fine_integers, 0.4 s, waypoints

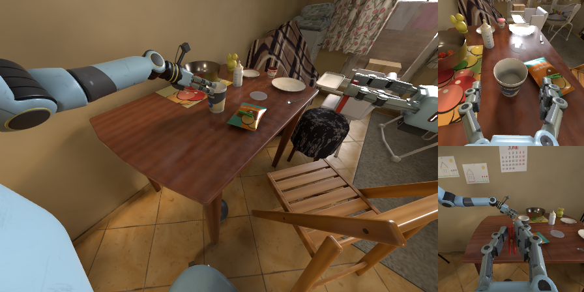R 551 45 282, 0 100 1, 100 0 -1, 14. L 592 516 144, 85 -15 -50, -17 -98 0, 102. Camera 135 53 424, 54 46 -71, 65 -76 0
55125,4455,28227,-12090,-11957,-12087,1372,59219,51571,14433,26372,-2303,15232,10239

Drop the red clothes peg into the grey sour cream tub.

55137,4437,28226,-12089,-11957,-12089,19,65226,50660,8287,26282,-2256,15287,10240
